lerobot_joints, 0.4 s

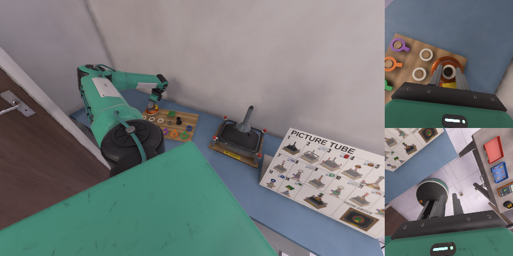R joints 121 63 -103 123 -71 95 -131, 454 -290 339, 1 0 -100, 17 -99 1, 18. L joints 85 100 -110 77 -110 83 128, 224 873 79, -43 29 -85, 56 83 0, 34. Torso joints 633. Base. Head 59 47. Camera 95 71 644, 35 58 -73, 86 -52 0
{"right_j1.pos": 120.6, "right_j2.pos": 63.0, "right_j3.pos": -103.0, "right_j4.pos": 122.7, "right_j5.pos": -71.2, "right_j6.pos": 94.7, "right_j7.pos": -130.9, "right_grip.pos": 16, "left_j1.pos": 84.6, "left_j2.pos": 100.5, "left_j3.pos": -110.3, "left_j4.pos": 76.6, "left_j5.pos": -109.7, "left_j6.pos": 83.1, "left_j7.pos": 127.6, "left_grip.pos": 31, "t1.pos": 633.0, "forward.pos": 0.0, "left.pos": 0.0, "turn_left.pos": 0.0, "pan.pos": 59.0, "tilt.pos": 46.9}

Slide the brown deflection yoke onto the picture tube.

{"right_j1.pos": 120.6, "right_j2.pos": 62.9, "right_j3.pos": -103.0, "right_j4.pos": 122.7, "right_j5.pos": -71.2, "right_j6.pos": 94.7, "right_j7.pos": -130.9, "right_grip.pos": 16, "left_j1.pos": 88.0, "left_j2.pos": 105.5, "left_j3.pos": -100.7, "left_j4.pos": 90.9, "left_j5.pos": -116.4, "left_j6.pos": 93.8, "left_j7.pos": 122.4, "left_grip.pos": 21, "t1.pos": 632.9, "forward.pos": 0.0, "left.pos": 0.0, "turn_left.pos": 0.0, "pan.pos": 58.8, "tilt.pos": 46.9}
